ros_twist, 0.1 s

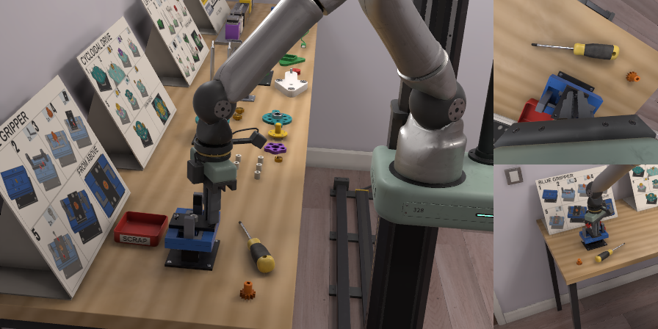R 337 -434 88, 0 0 -100, 85 52 0, 7. Camera 1626 -270 765, -91 -7 -40, -10 99 4

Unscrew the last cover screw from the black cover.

twist: {linear: {x: 0.000, y: 0.000, z: 0.000}, angular: {x: 0.00, y: 0.00, z: 2.09}}
gripper: {position: 0.000}
